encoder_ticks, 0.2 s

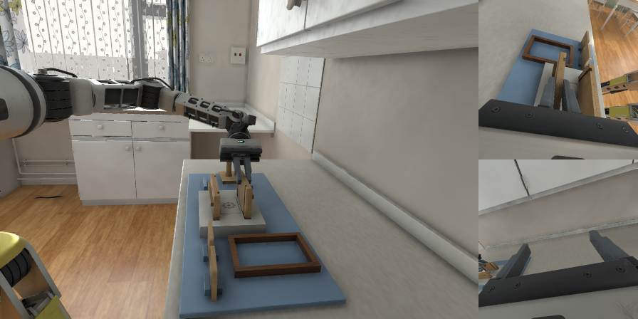R joints 1 52 64 121 -84 76 -10, 364 -437 376, 94 33 -7, 33 -94 -3, 110. L joints 89 71 -103 81 -28 64 -89, 483 298 111, 18 -82 -54, -98 -22 1, 13. Torso joints 428. Base. Camera 505 -344 370, -5 95 -31, 100 7 5
2057,2635,2779,3429,1088,2908,1939,110,3061,2854,880,2968,1729,2779,1034,13,428,0,0,2048

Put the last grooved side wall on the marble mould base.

2057,2635,2779,3429,1087,2908,1940,110,3067,2853,877,2971,1715,2779,1047,0,428,0,0,2048
